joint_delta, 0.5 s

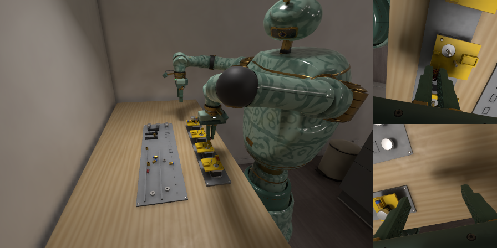R joints 91 74 -75 114 -130 119 0, 429 -374 147, -1 0 -100, 0 -100 0, 78. L joints 111 9 -108 116 118 -84 39, 345 -10 86, 0 0 -100, 100 -1 0, 9. Torso joints 282. Base. Camera 567 620 495, -16 -87 -47, -99 17 1

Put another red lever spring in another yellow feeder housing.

L485497490496478507501491 B500500500
